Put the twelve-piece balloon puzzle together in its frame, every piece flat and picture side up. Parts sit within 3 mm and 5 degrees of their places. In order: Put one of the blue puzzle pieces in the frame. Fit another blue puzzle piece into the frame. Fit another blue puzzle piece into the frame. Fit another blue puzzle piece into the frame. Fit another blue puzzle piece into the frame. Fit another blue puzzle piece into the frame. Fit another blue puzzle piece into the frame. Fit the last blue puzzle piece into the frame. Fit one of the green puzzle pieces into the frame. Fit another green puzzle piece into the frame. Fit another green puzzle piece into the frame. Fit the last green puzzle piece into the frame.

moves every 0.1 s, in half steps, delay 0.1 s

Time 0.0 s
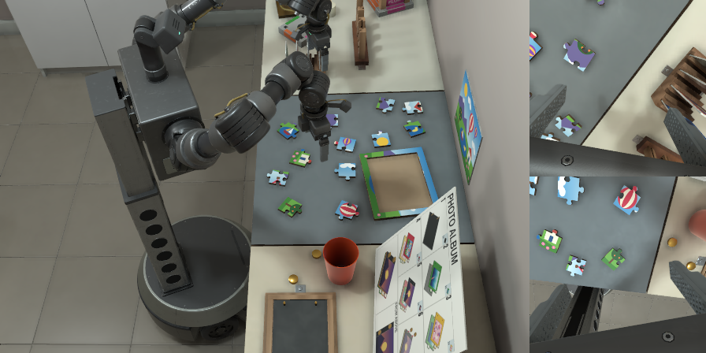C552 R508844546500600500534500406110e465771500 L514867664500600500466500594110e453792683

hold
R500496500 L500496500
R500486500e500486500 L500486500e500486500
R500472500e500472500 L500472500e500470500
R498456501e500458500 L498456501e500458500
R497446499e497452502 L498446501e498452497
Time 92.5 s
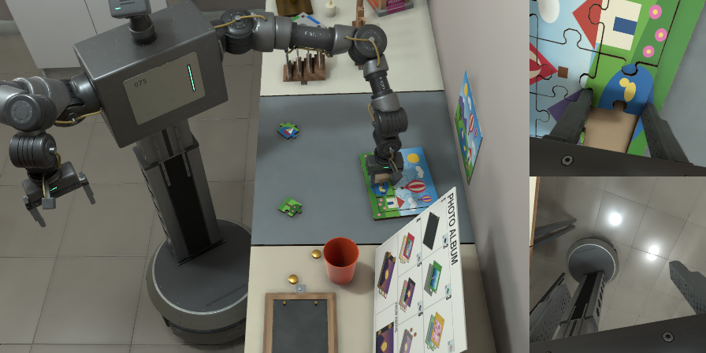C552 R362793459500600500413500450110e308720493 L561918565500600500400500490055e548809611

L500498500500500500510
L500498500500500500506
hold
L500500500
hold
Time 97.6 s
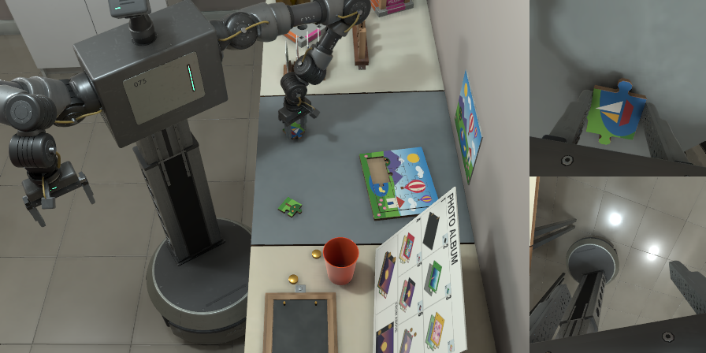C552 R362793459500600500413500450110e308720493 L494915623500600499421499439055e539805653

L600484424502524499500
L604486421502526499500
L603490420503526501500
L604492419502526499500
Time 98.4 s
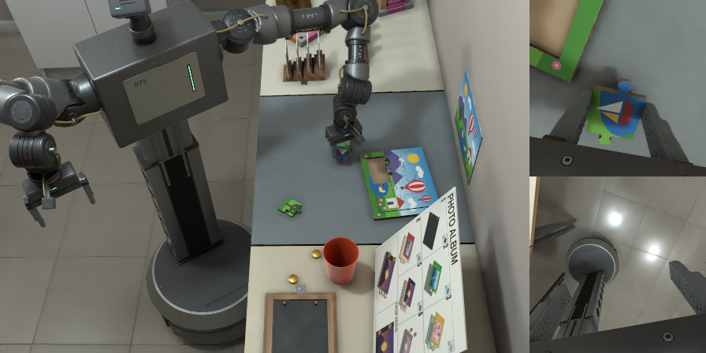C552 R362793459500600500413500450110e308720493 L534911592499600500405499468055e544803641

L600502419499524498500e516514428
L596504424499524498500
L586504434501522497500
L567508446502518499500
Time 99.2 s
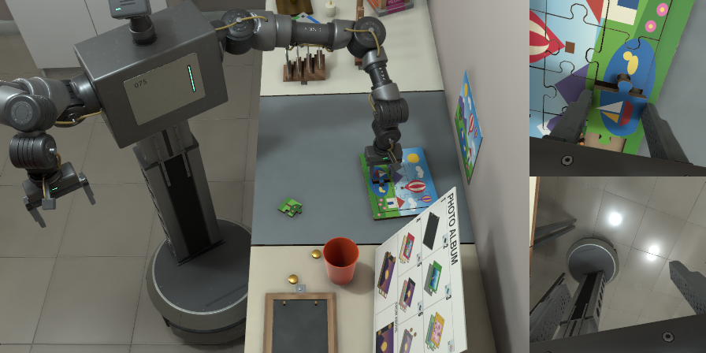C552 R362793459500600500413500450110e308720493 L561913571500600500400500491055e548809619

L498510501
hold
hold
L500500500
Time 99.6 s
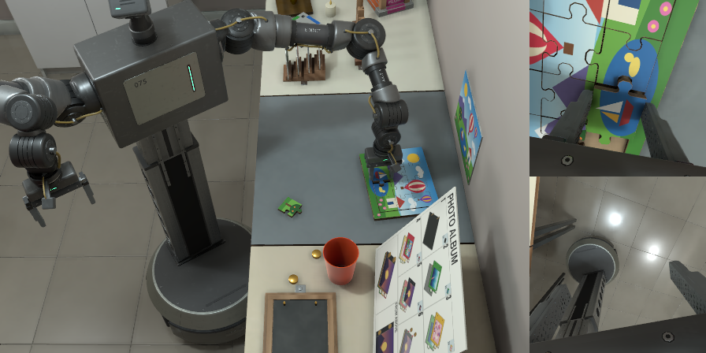C552 R362793459500600500413500450110e308720493 L561915571500600500400500491055e548810618

hold
hold
L500500500
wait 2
L500500500
L500502500
L500504500
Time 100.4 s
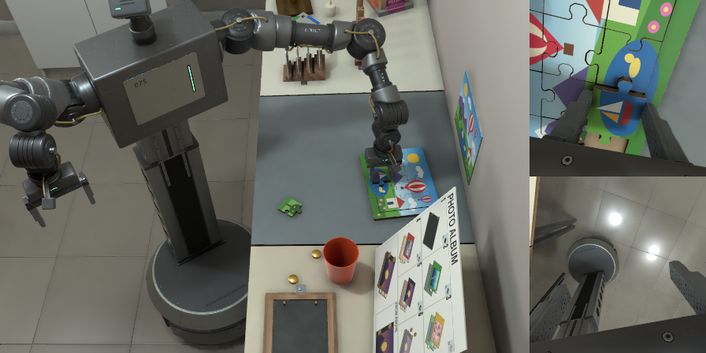C552 R362793459500600500413500450110e308720493 L561915571500600500400500491055e548810618

L500506500500502500500
L498508501
L498508501
L500508500500498500500
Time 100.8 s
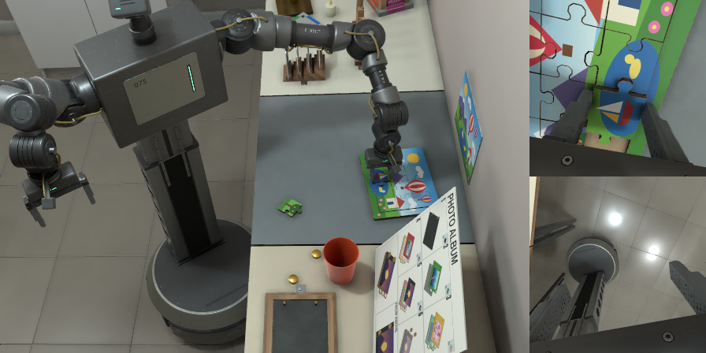C552 R362793459500600500413500450110e308720493 L561916571500600500400500492055e547811618

hold
L500502500
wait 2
L500500500500500500510
L500500500500500500506
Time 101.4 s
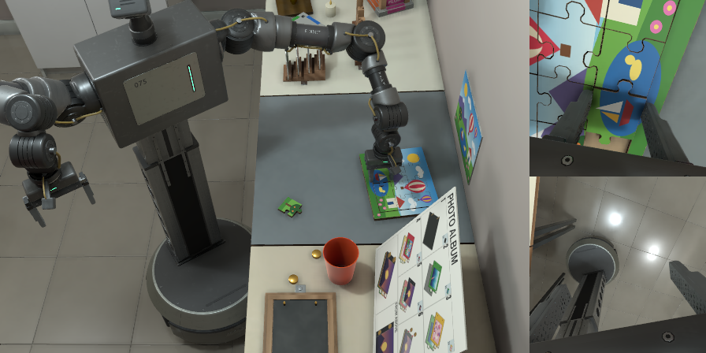C552 R362793459500600500413500450110e308720493 L561918571500600500400500491055e547811617

hold
hold
hold
hold
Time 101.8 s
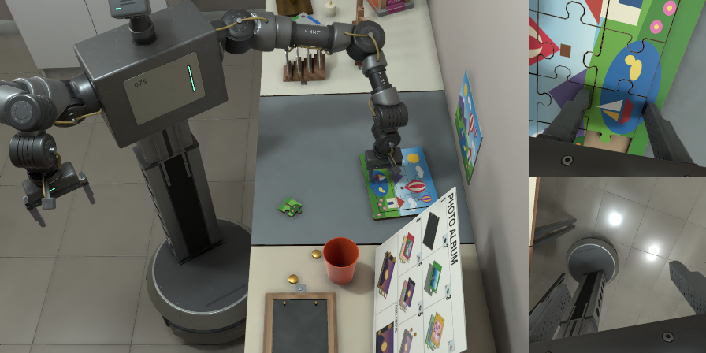C552 R362793459500600500413500450110e308720493 L561918571500600500400500491061e547811617

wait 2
L500494500
L498488501
L494484499500498500500
L486484497500496500506
L464484491500488500500
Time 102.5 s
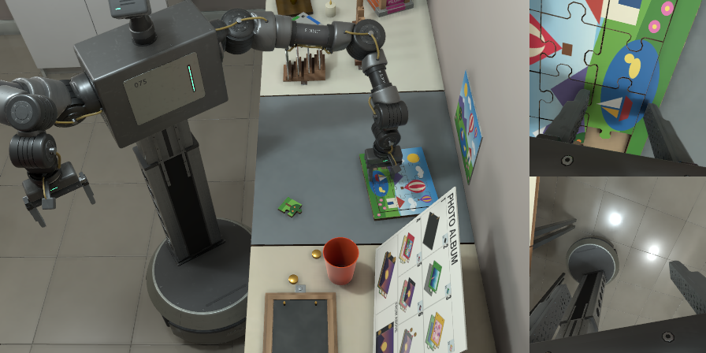C552 R362793459500600500413500450110e308720493 L561916571500600500400500491061e548810618

L440484483500482500500
L411488474500472500500
L391490468500466500500
L379492465500462500500
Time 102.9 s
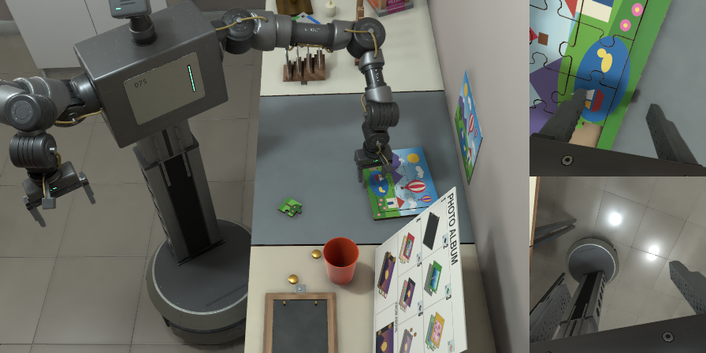C552 R362793459500600500413500450110e308720493 L550913568500600500402500479067e548810619

L376494464500462500500e497518453
L376496464501460502500e495522440
L375498462501460502500e492528428
L374500465500460500500e486536420
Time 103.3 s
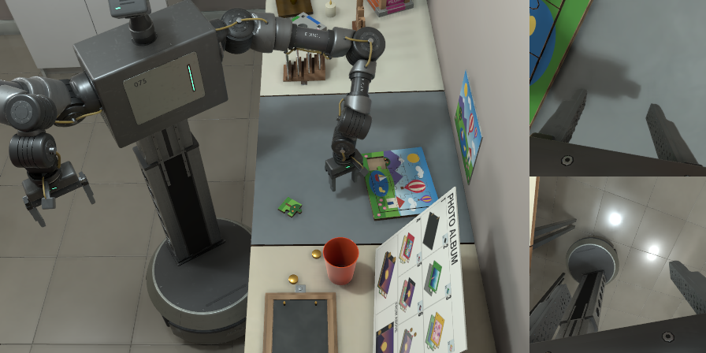C552 R362793459500600500413500450110e308720493 L527912561500600500411500455067e547814611

L373502464500460500500e479538405
L376506464500460500500e473528390
L381508465501462502500e467510375
L399510470500468500500e464504384
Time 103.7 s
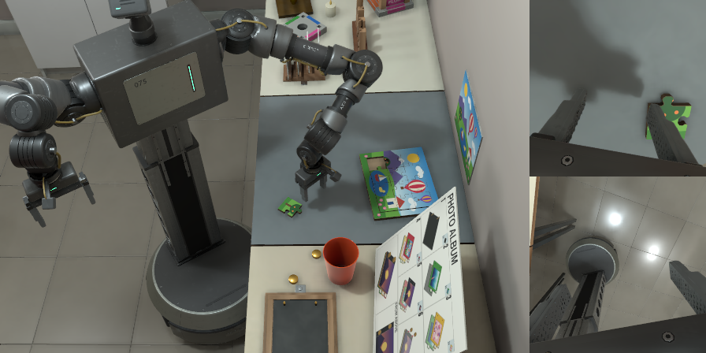C552 R362793459500600500413500450110e308720493 L499912553500600500428500431067e541821586

L419510478500474500500e465500403
L449514486500482500500e473506439
L471514493501490502500
L489514498
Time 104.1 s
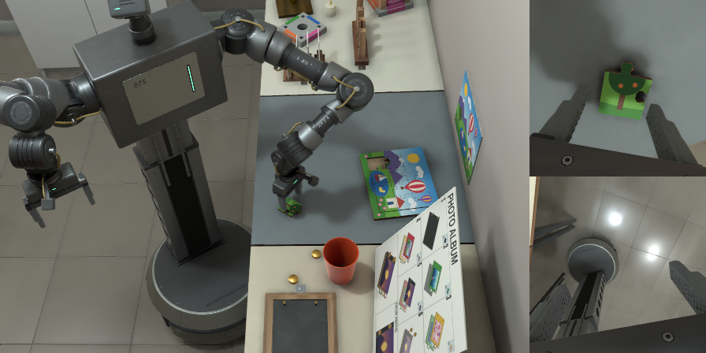C552 R361794459500600500413500450110e308720493 L486914549501600500439500421067e536821573

L498510501
hold
hold
hold
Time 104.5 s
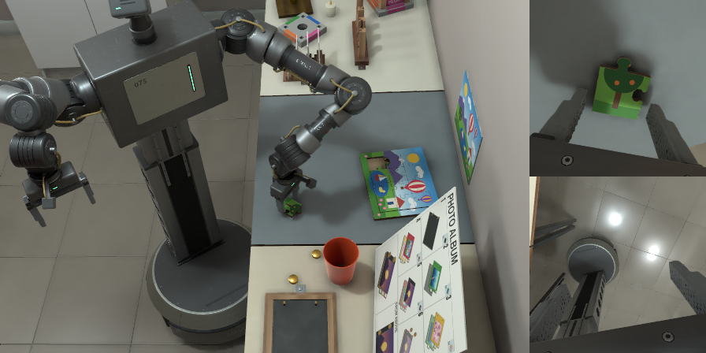C552 R362793459500600500413500450110e308720493 L485916549500600500440500420067e535823572

L499504498
L500510500
L500516500
L500516500
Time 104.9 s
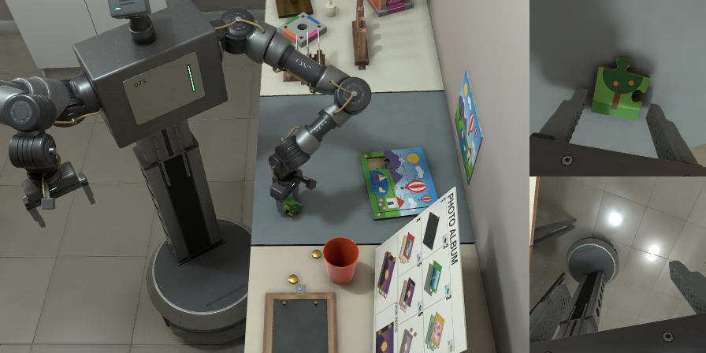C552 R362793459500600500413500450110e308720493 L484917549500600500440500420067e535823572

L500512500
L500506500500500500484
hold
hold
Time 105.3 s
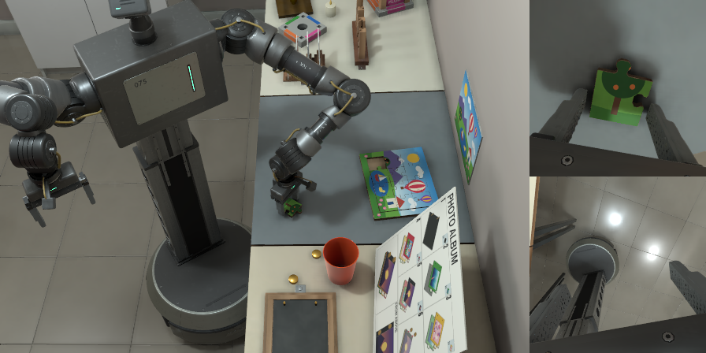C552 R362793459500600500413500450110e308720493 L485920549500600500440500420067e535825573

hold
hold
L500494500500500500493
L500486500500500500504
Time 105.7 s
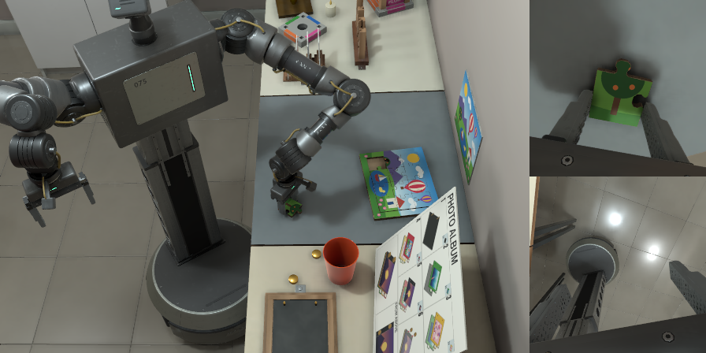C552 R362793459500600500413500450110e308720493 L485920549500600500440500420055e535825573

L504480502500498500500
L513480508500496500500
L535480519500490500500
L559480532500484500500
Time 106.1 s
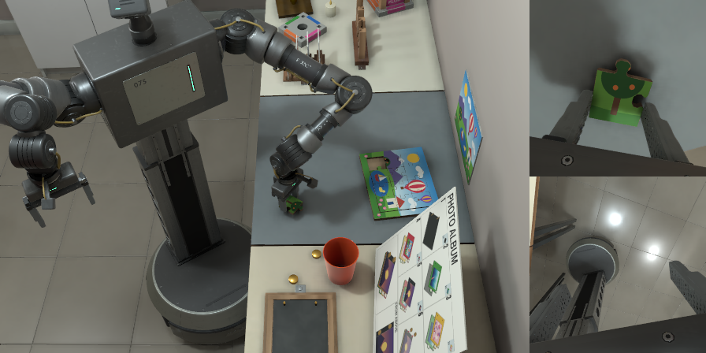C552 R361793459500600500413500450110e308720493 L486916549500600500441500419055e536823574

L583482547500476500500
L602484556500470500500
L614486563500466500500e540456628
L617486565500466500500e531452629
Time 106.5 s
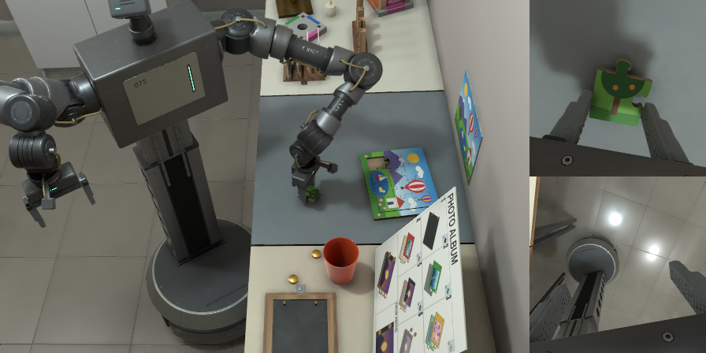C552 R362793459500600500413500450110e308720493 L503913559500600500456500410055e544817590

L620490565499466498500e519454623
L621492567499464498500
L621494567500464500500
L620496565500466500500
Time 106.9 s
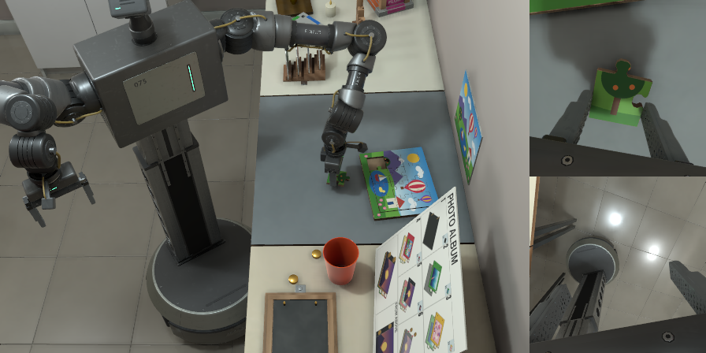C552 R362793459500600500413500450110e308720493 L526911571500600500478500402055e548808615

L616500563500466500500
L612504561501468497500
L598506551501472497500
L577508542500478500500
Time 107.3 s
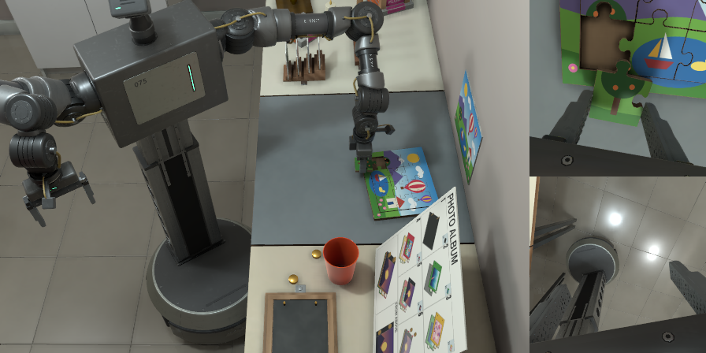C552 R362793459500600500413500450110e308720493 L549911583500600500501500400055e547804630

L549512525500486500500
L527514515500492500500
L511514505
L503512501
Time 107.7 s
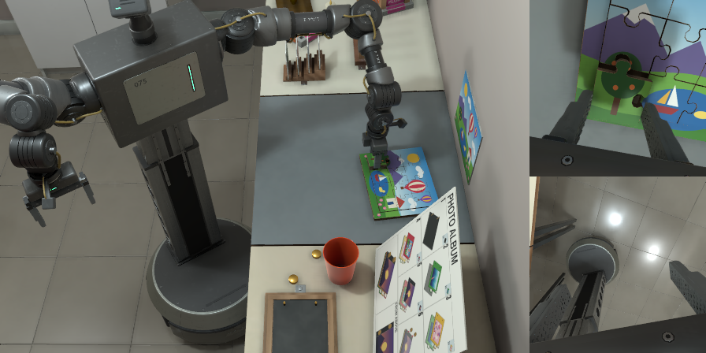C552 R362793459500600500413500450110e308720493 L558913588500600500510500400055e546804633

L497510499
hold
L500502500
hold
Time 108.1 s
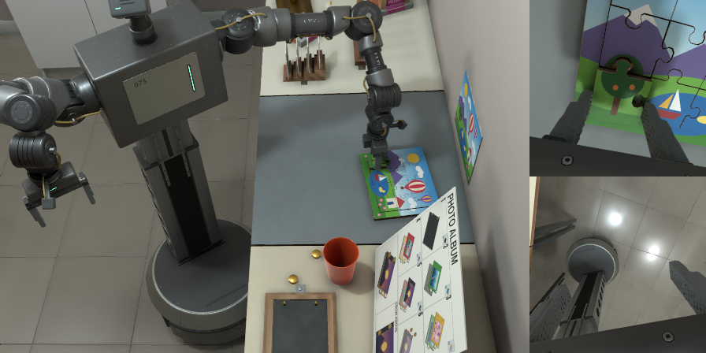C552 R362793459500600500413500450110e308720493 L558915588500600500510500400055e546804633

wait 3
L500500500
L501502502
L501504502
L500506500
L500508500
L500508500
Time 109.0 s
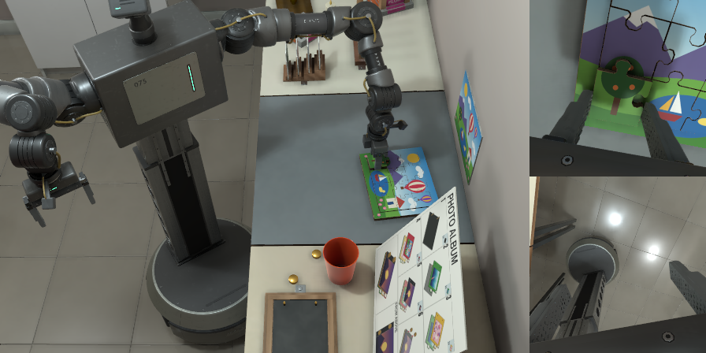C552 R362793459500600500413500450110e308720493 L558916588500600500510500400055e546805632

L500508500
L500506500
hold
hold
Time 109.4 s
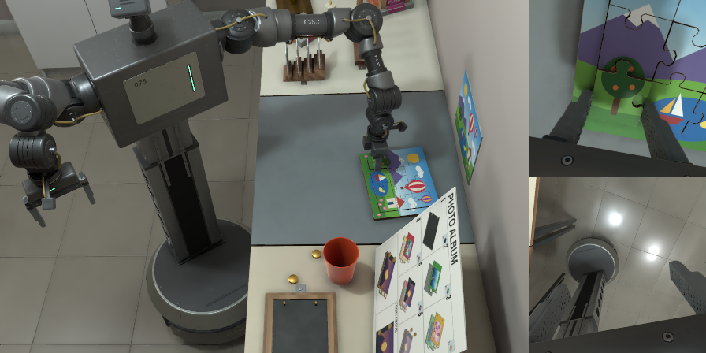C552 R362793459500600500413500450110e308720493 L558917588500600500510500400055e546806632

hold
L500500500500500500510
L500500500500500500506
hold
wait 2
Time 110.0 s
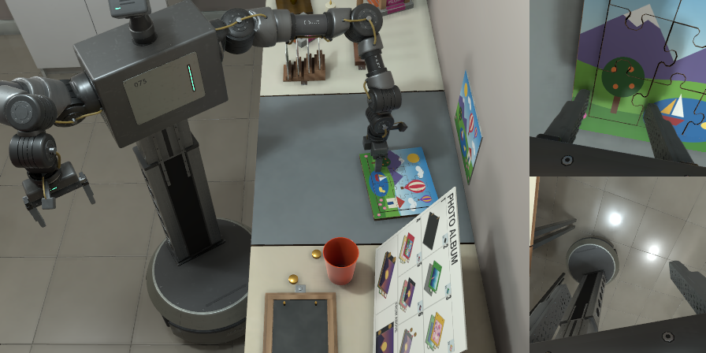C552 R362793459500600500413500450110e308720493 L558918588500600500510500400061e546806631

hold
L500492500
L498486501
L496480501
L489476502500500500540
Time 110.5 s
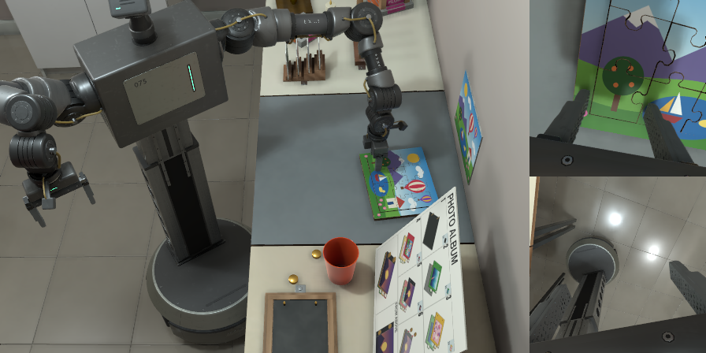C552 R362793459500600500413500450110e308720493 L558916589500600500510500400061e546805633

L478462503500500500540
L464448508502500499540
L447428512502500499540
L435414515
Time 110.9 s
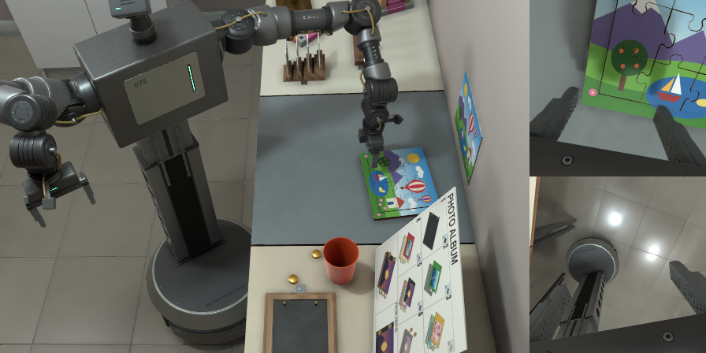C552 R362793459500600500413500450110e308720493 L553908589500600500510500400091e546802636

L426408517
L426412517
L437426514
L452444511
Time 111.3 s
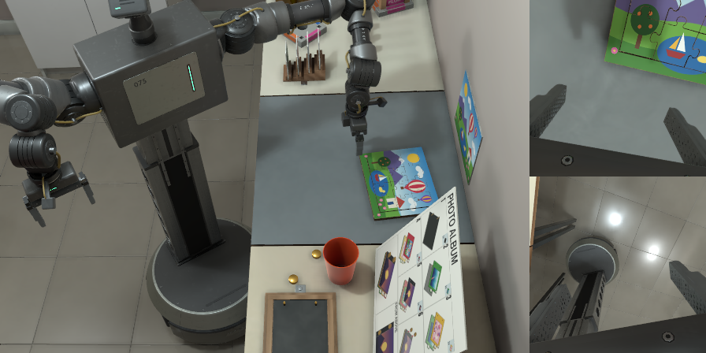C552 R362793459500600500413500450110e308720493 L540891593501600500510500400110e543796646

L468470507
L482488502
hold
hold
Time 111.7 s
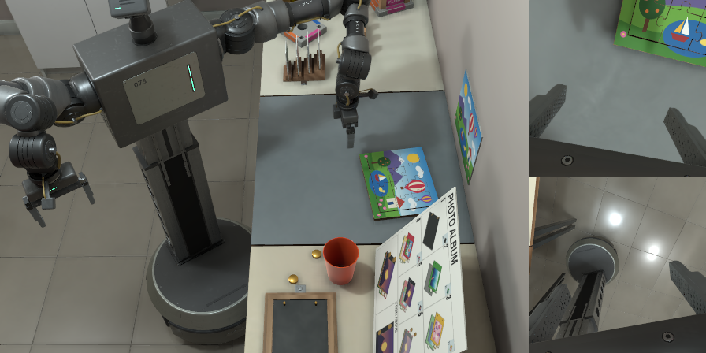C552 R362793459500600500413500450110e308720493 L534885594501600500510500400110e542794649

L498500501
hold
hold
hold
hold
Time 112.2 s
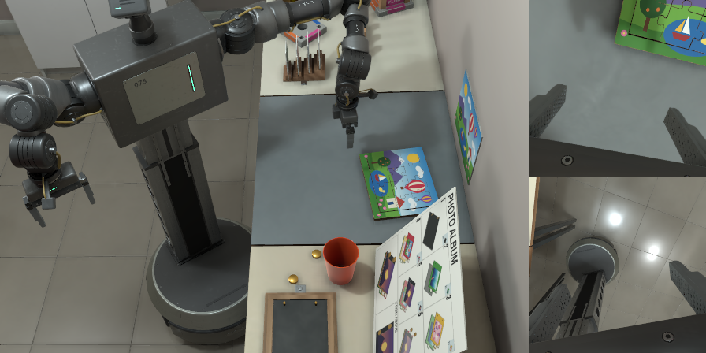C552 R362793459500600500413500450110e308720493 L534885594500600500510500400110e542794649

hold
hold
hold
hold
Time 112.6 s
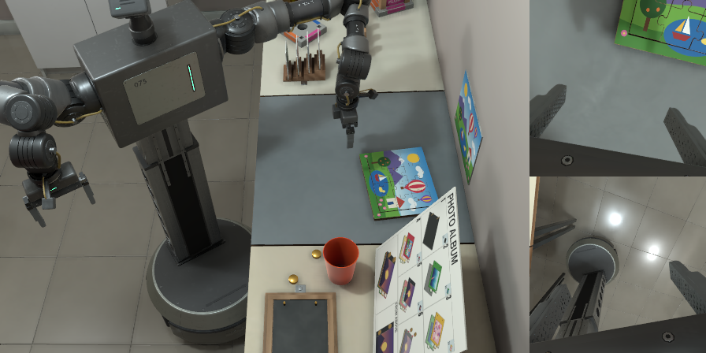C552 R362793459500600500413500450110e308720493 L534885594500600500510500400110e542794649

hold
hold
hold
hold
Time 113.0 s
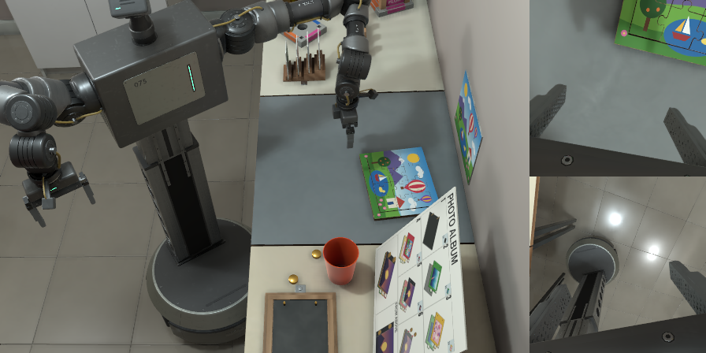C552 R362793459500600500413500450110e308720493 L534885594500600500510500400110e542794649

done
